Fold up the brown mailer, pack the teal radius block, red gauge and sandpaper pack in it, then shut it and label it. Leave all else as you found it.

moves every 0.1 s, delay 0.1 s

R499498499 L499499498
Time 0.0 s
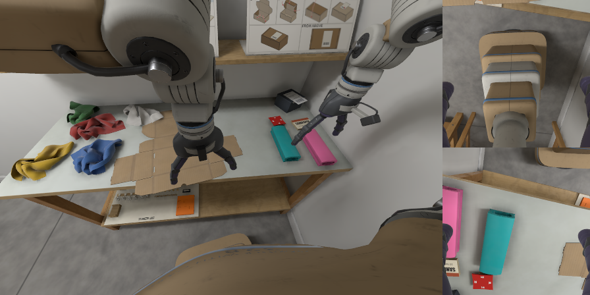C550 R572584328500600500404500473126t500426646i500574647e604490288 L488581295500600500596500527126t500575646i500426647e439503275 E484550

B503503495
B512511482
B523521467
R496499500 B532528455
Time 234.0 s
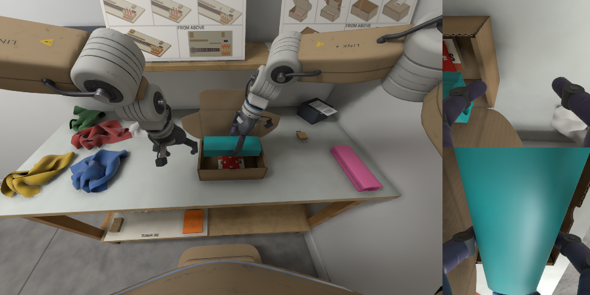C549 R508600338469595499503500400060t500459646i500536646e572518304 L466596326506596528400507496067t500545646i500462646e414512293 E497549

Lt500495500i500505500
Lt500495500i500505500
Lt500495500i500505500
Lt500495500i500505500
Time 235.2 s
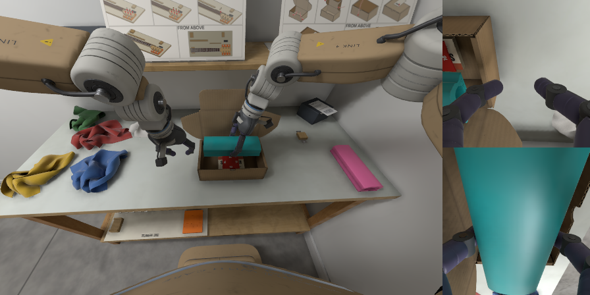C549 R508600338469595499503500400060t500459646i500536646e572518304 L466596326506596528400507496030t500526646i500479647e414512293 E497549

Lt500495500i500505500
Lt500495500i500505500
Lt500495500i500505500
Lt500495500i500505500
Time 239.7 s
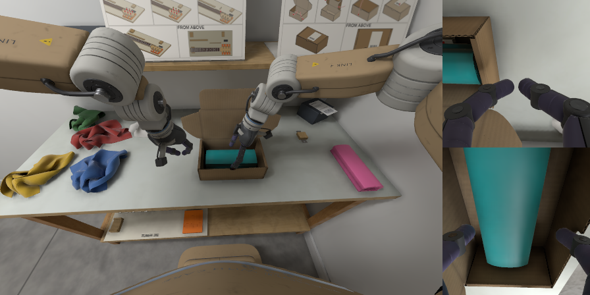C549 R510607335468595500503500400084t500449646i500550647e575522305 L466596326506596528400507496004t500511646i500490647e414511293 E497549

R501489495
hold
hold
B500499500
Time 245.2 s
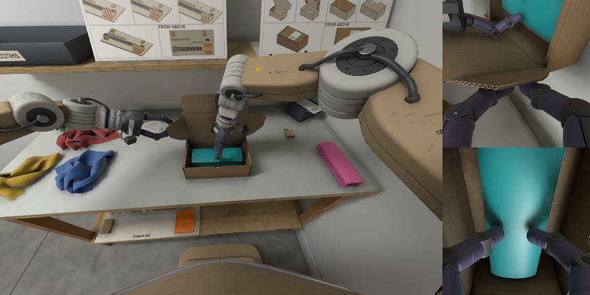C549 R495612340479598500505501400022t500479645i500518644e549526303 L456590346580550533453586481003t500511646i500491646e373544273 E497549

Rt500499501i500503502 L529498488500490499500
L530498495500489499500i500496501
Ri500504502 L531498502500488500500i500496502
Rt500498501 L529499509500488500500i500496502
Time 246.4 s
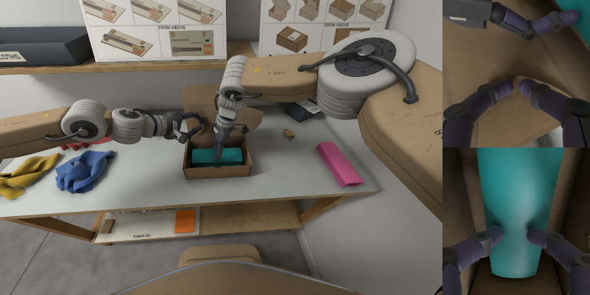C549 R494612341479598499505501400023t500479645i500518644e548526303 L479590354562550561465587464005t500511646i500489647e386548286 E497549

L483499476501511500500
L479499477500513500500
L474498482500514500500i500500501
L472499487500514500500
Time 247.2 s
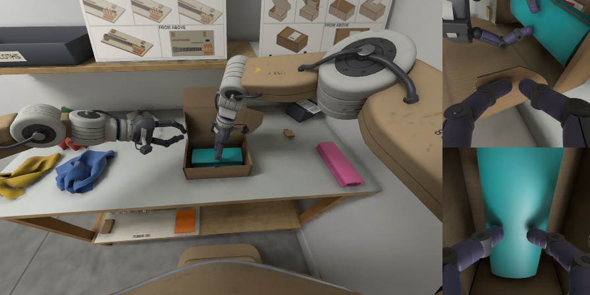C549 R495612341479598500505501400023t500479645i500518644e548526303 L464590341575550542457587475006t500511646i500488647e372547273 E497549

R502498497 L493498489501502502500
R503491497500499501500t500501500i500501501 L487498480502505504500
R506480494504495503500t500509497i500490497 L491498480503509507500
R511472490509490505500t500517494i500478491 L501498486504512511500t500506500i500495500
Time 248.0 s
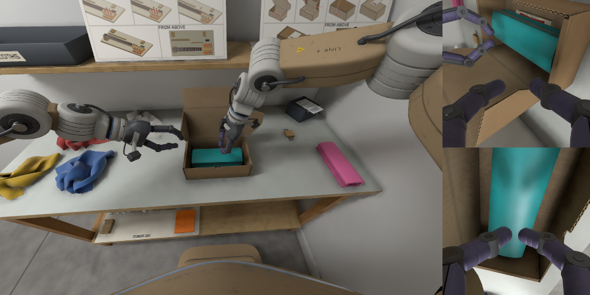C549 R501601337470595510521517404009t500486645i500512645e568517303 L463590332573561530438578493029t500524646i500479647e372541273 E497549

R531486497511487507500t500501500i500499500e548493490 L514499490505514513500
R532486497511487507500t500509496i500486494 L515500492505514513500
R529488497510488506500t500502500i500498500 L513500495504513512500
R517493498506493504500t500504499i500494498
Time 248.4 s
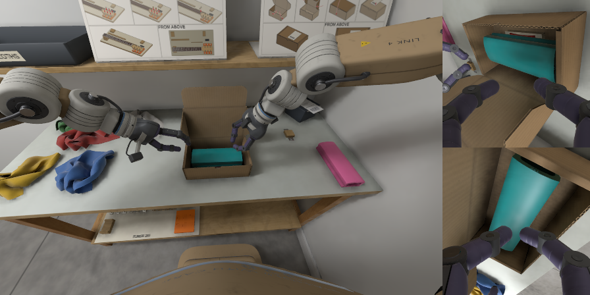C549 R512594337458589518536535413003t500489645i500509645e589513299 L468590328566572521425565512036t500527646i500475647e378534279 E497549

Rt500503499i500495498 L503499498
Rt500500501i500499500
R499499499t500498502i500504503 L499499499500500500500
Ri500504502 L500499499
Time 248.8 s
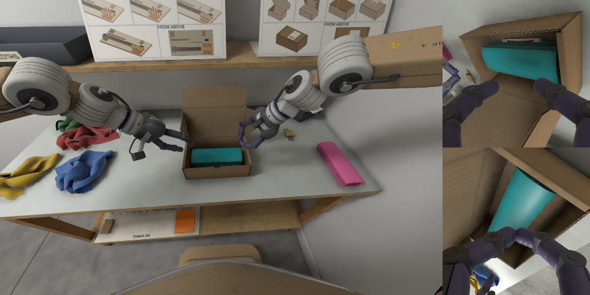C549 R516593336454586520540541418000t500491645i500506644e595514297 L470590327563576518422560518036t500527646i500474647e381532282 E497549

hold
R502498499501499500500 L501499499500501501500
R511495499504496502500 L504499499502505504500
R521492500507492505500 L509500499503509508500
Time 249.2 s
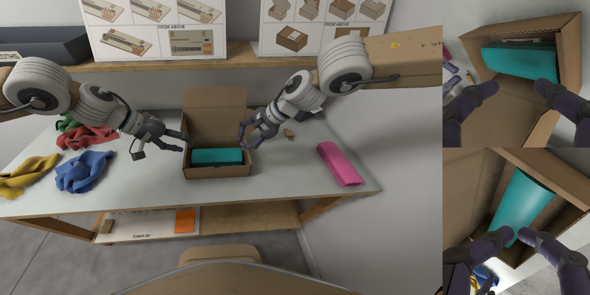C549 R516593337454586520540541418003t500490646i500509646e595514297 L469590328562576518422560518036t500527646i500474647e382531282 E497549

R527491500509489506500 L512501499504511510500
R528492501510489506500 L512501500504511511500
R530493504511488506500 L513502501504512512500
R531494508511487507500 L515503503505513512500
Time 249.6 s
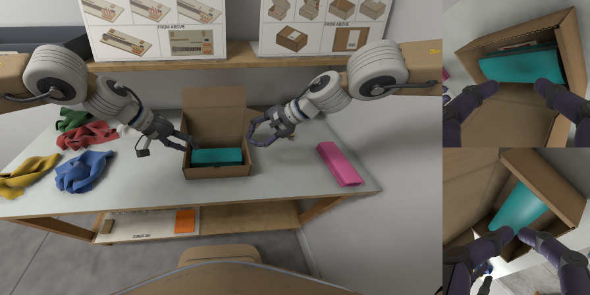C549 R526590337445580524547553430003t500490646i500509646e609517290 L473592328554583513419548532036t500527646i500474647e389527287 E497549

R532495511511487507500 L516504504505514513500
R532496511512487507500 L516504504505514513500
R528497513512486507500 L515504504505513513500
R524499516512486507500 L515504504505513512500
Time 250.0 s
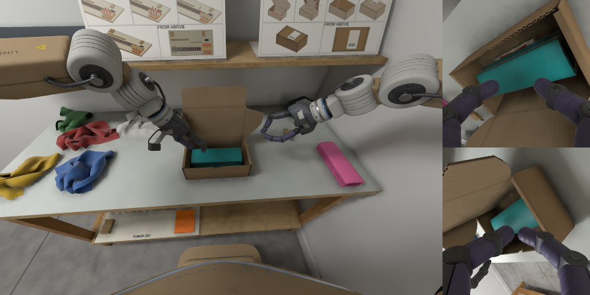C549 R538588341433570524553568449003t500490646i500509646e621523282 L479594329541591509420531551036t500527646i500474647e405521294 E497549

R518501522512487507500 L514504504505514513500
R512503527512487507500 L512504504505514513500
R508504529512487507500 L512503503505514513500
R505503530512488507500 L511505504505513512500
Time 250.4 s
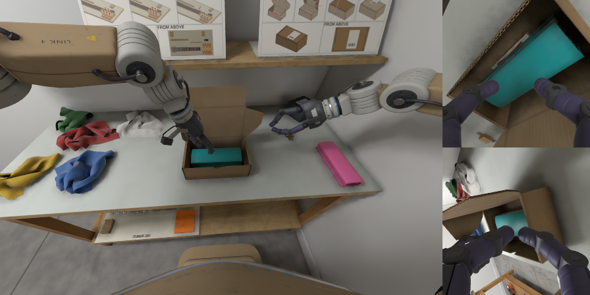C549 R546588351422559521553580472003t500490646i500510646e622529283 L485596332525596508428513568036t500527646i500474647e422517296 E497549

R495502533509491505500 L514511509504510509500
R484501533506495503500 L516520515503506505500
R469500518 L512527515
R462499502501500501500 L507529512
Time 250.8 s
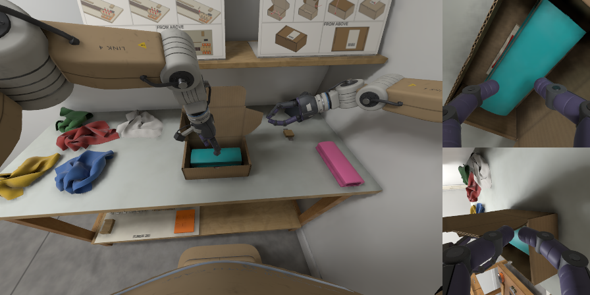C549 R545590364415550516549586490003t500490646i500510646e611536293 L490601336514598510438501578036t500527646i500474647e438518296 E497549

R473498494 L503524505
L501516500
R499498498 L499509498
hold
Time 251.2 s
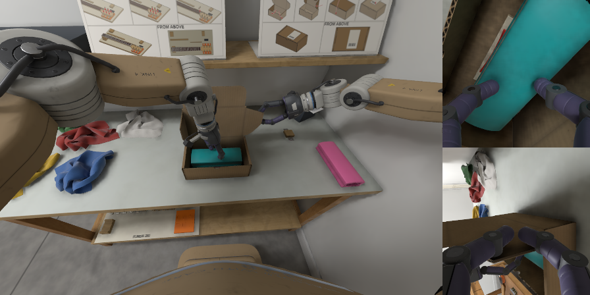C549 R535590365415550516549587491003t500490646i500510646e608536295 L493612339514598511438500579036t500527646i500474647e443525297 E497549

L498503499
Li500499500
hold
hold
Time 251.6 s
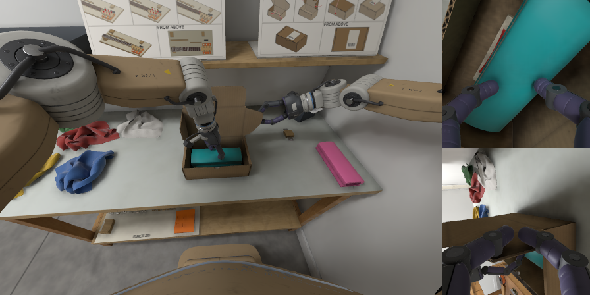C549 R535590365415549516549587491003t500490646i500510646e608536296 L493612340514598511438500579036t500526645i500474646e443525297 E497549

R498498499
Lt500499500i500503500
Lt500496499i500508498
hold
hold
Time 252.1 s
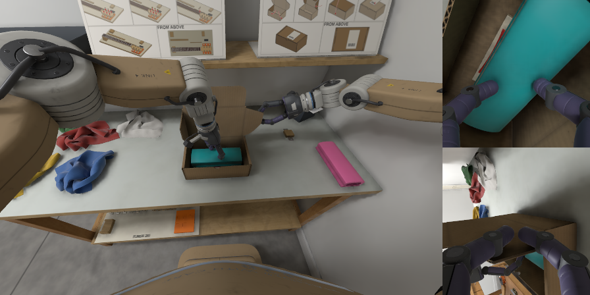C549 R535590365415549516549587491003t500490646i500510646e607536296 L493612340514598511438500579034t500526645i500475645e443525297 E497549

R500498487500501499500 Lt500496500i500505500
R500498475500503499500 Lt500497500i500502501
R498498469500504500500e523492483 Lt500498500i500500501
R495498470500505500500 Lt500499500i500499501
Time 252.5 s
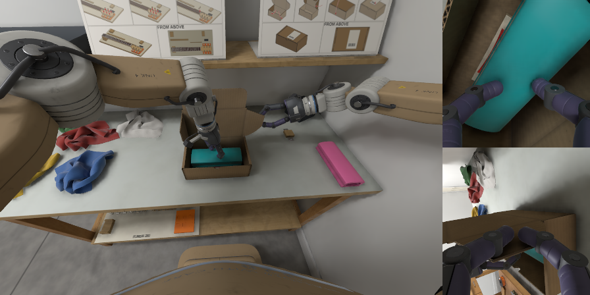C549 R535590359416550519549587489003t500490646i500510646e612535292 L493612340514598511438500579029t500524645i500479645e443525297 E497549

R490498471500505500500 Lt500500501i500498501
R485499472500506500500 Li500497501
R480498477500507500500t500499500 Lt500501500
R475498481500509500500
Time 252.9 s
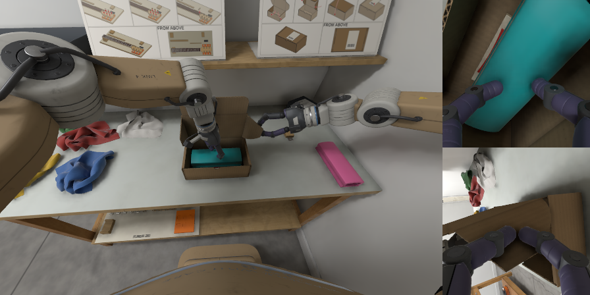C549 R531590348417550526548587485002t500492645i500510646e619534286 L493612340514598511438500579029t500524645i500478645e443525297 E497549

R471498487500511500500t500496501 Li500497501
R470498494500512500500 Lt500502501
R471499502500512500500t500496501
R471499508500512500500
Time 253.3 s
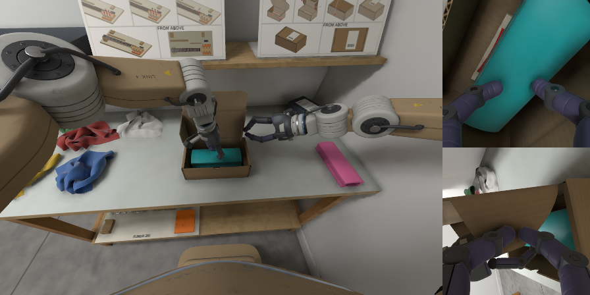C549 R520590345423550539545587478003t500490645i500510646e619534287 L493612340514598511438500579029t500524645i500479645e443526298 E497549

R473499513500511500500t500497501e476498519 Li500496502
R476499516500511500500e474498519
R482499518500510500500e476498516
R487498516501507500500
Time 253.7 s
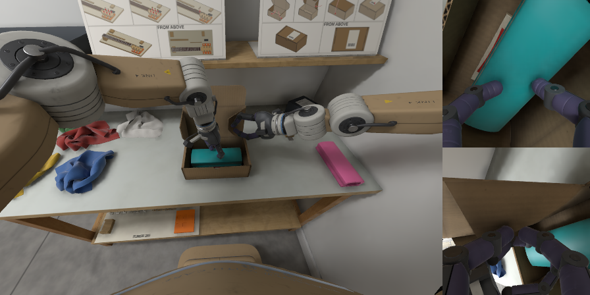C549 R511590351430550551541586470004t500489646i500510646e609533294 L493612340514598511438500579030t500524645i500478645e443525297 E497549

R493498509501504500500
R498498502500501500500t500498501
R506498489500496500500t500498502
R514499480500491500500
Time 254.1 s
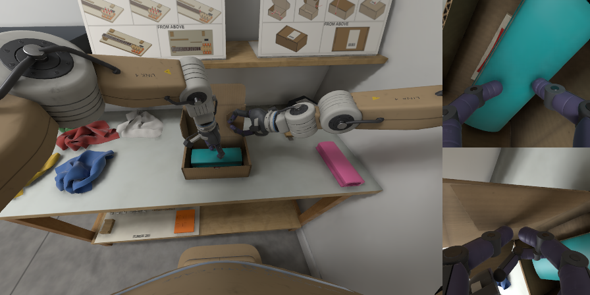C549 R509589354432550553539587469005t500488646i500510646e605533297 L493612340514598511438500579030t500525645i500478645e443525297 E497549

R522499478501488500500
R526499481500487500500
R528498486500487500500t500501499
R527499491500487500500
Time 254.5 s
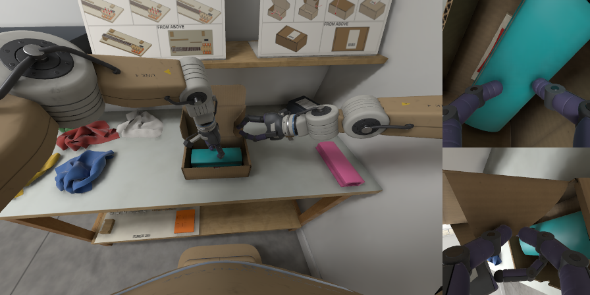C549 R518589346424550542544587476006t500487647i500510646e615533290 L493612340514598511438500579030t500525645i500478645e443525297 E497549

R518499495500491500500t500501499
Rt500501499
hold
R499499499
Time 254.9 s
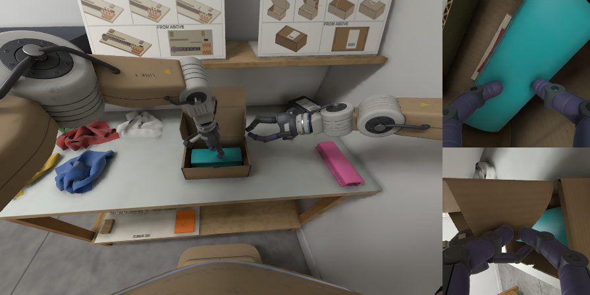C549 R524589344420550534546587481004t500489646i500510646e620534285 L493612340514598511438500579030t500525645i500478645e443525297 E497549

hold
hold
R500498499499501500500t500498500i500502500
R506495497495506500500t500486500i500514500 L499499498
R512490495491511500500t500482500i500518500 L498496498500499500500t500498500i500499501
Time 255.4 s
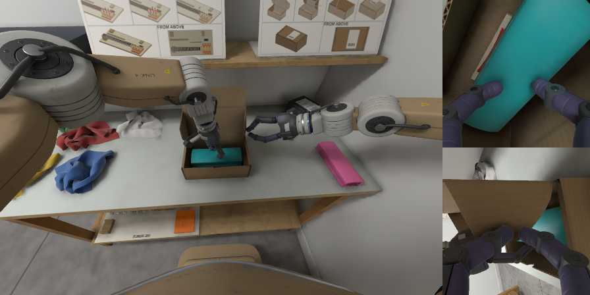C549 R525589344421550535545587479006t500488646i500511646e620534285 L493612340514598511438500579030t500525645i500478645e443525297 E497549

R512485494489514501500 L497495497502494497500t500494499i500505499
R509482496488515501500t500494500 L495496496504488493500t500491498i500512497e476499504
R505482498487514500500 L495498496505484491500t500492498i500512497e472501504
R502482499487514500500 L495498497506484491500t500504501i500495502
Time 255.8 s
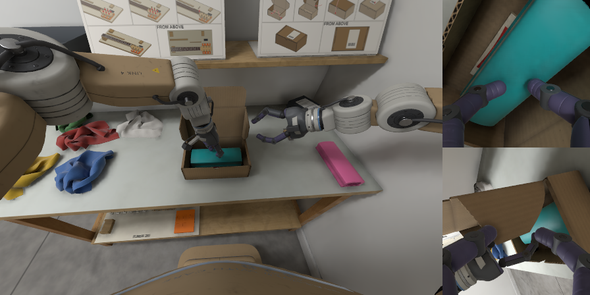C549 R530584343428555541537582456039t500472646i500527646e623530281 L492611339518597517430501571017t500518644i500484644e438524298 E497549

R501482500488514500500e494481502 L496498497506485491500
R501482501489513500500e492480503 L497498497505486492500
R500488500493508500500
L499499498501497498500
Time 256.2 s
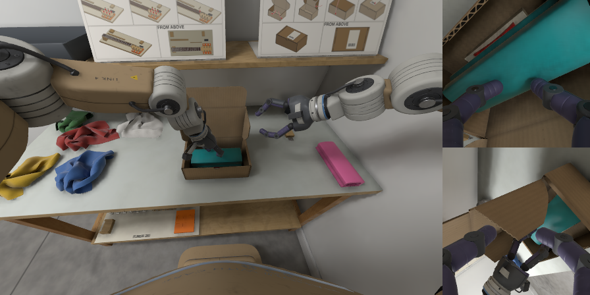C549 R531577343435562545527573437040t500471646i500528646e622523281 L491610339524593528417505555029t500523646i500478646e428526299 E497549

R500498499
hold
hold
R499493499497504500500 L498500499
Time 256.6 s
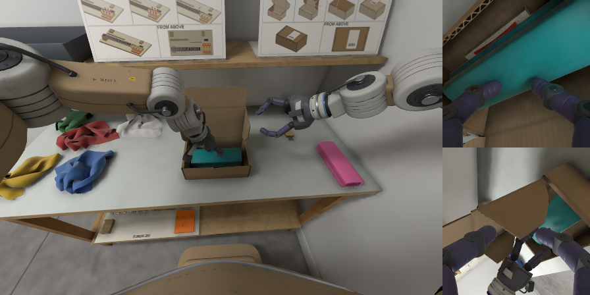C549 R531577343436562545526573436040t500471646i500528646e621522281 L491610339525592529416506554029t500523646i500477647e426526299 E497549

R499488500493508500500 L498501499
R498485501492510500500 L498502498
R498486501492510500500 L498502498
R499486501492510500500 L498503498500499500500
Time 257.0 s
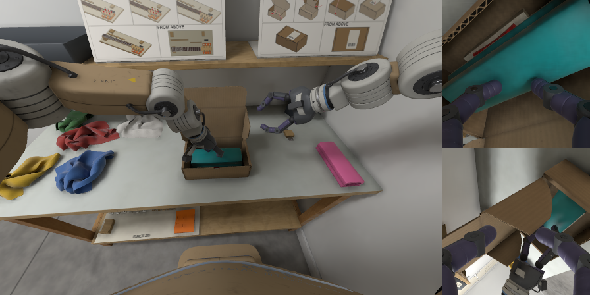C549 R532573344440566546518567428040t500471646i500528646e620518281 L491611339525592529416505554029t500523645i500477647e426527299 E497549

R499485502492510500500 L498504498t500501501
R497482506492510500500
R493477511492509500500
R486472523495506500500
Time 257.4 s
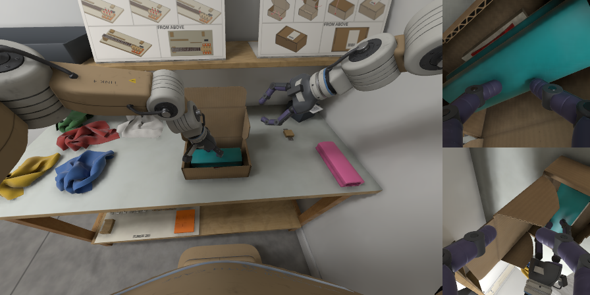C549 R531567346447571546507558419040t500471646i500528646e615512283 L490611339524592530416505553028t500522645i500477647e426527299 E497549

R481473530498502500500 L498503498499500499500t500503502
R485481522
R494493507 Lt500504502
Lt500505502
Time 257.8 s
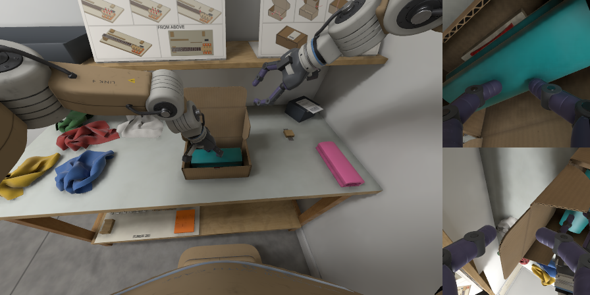C549 R526558356448573545504554416040t500471646i500528646e605506288 L491611339525592530416505553027t500521645i500477647e426527299 E497549

Lt500506502
R498499500
R494500508499500500500
R489500514498500500500t500505500i500495500 Lt500506502
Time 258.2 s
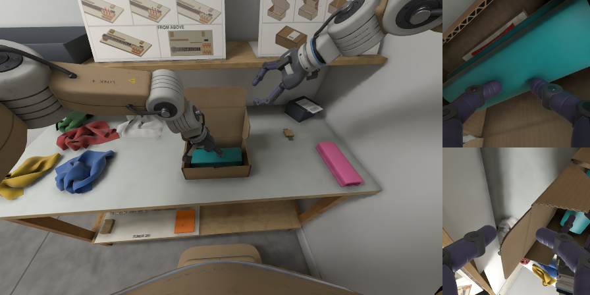C549 R526558356448572545504555416040t500471646i500528646e604506288 L490611339525592530416505553028t500522646i500477647e426527299 E497549

R481500510e478496510 L498504498
R475500502t500505500
R471499497t500505500i500495500
R471499497t500504500i500495500 Lt500507502
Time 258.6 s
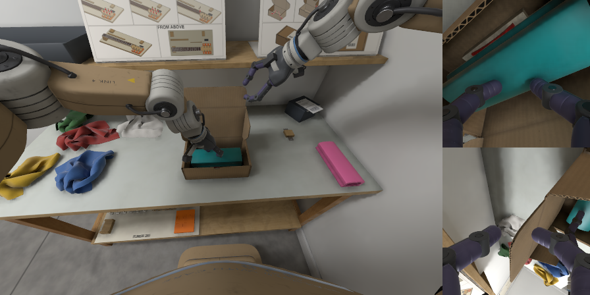C549 R518559360448573543504553415030t500477646i500523646e597505292 L491611339525592530416505553028t500522646i500477647e426527299 E497549

R471499498t500505500
R472499497500500500500t500504500i500495500
R482499497t500504500i500495500
R493499497501500500500t500504500
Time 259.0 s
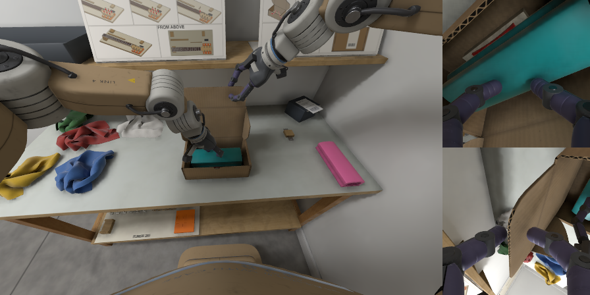C549 R506559359448574543504553415018t500483646i500518646e588504295 L491611339525592530416505553029t500523646i500477647e426527299 E497549

R499499497t500504500i500495500 Lt500507502
R500499497501500500500t500504500i500495500
Rt500504500i500495500
R499498498501500500500t500505500i500495500
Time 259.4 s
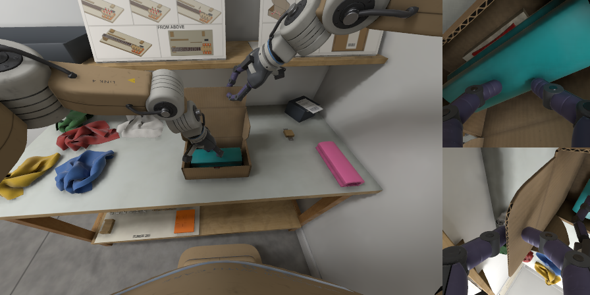C549 R506559359448573544504554416008t500488646i500512647e587504295 L491611339525592530416505553029t500523646i500477647e426527299 E497549

R499499497t500505500i500495500
R500499496502500500500t500504498i500493497 Lt500507502
R500501491508500500500t500511494i500481490
R500503487514500500500t500519489i500471482
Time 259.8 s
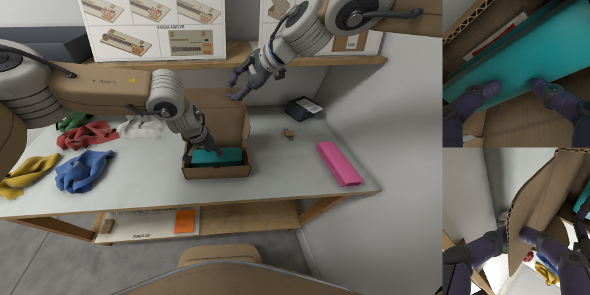C549 R506559358448572546504556417004t500490646i500510647e588504295 L491611339525592530416505553029t500523646i500477647e426527299 E497549

R500504484517500501500t500521488i500470481
R500505485517500501500i500470482
R500507485518500501500t500521489
R500510485518500501500
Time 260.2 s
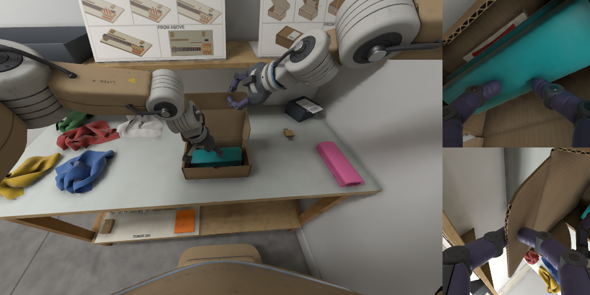C549 R506560352447558561503574433001t500491645i500508646e594506294 L491611339525592530416505553030t500524646i500477647e426527300 E497549

R500515484518500500500e502512506
R500519484518500500500
R499523486517500500500t500522488i500474485
R498525488516500501500
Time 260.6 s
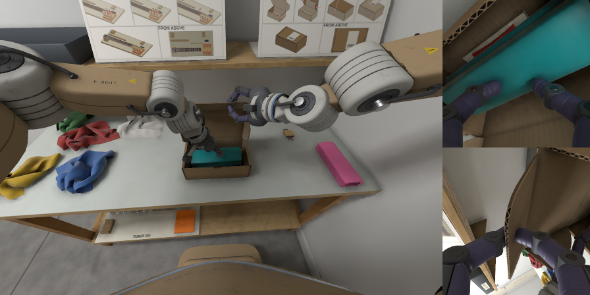C549 R506565346446540574502588453000t500491645i500504644e596511296 L491611339525592530416505553030t500524646i500477647e426527300 E497549

R498524492513500501500t500521488i500478486
R496521495510499500500
R497519498509500500500
R499517501509500500500i500475485e502567500 Lt500505501
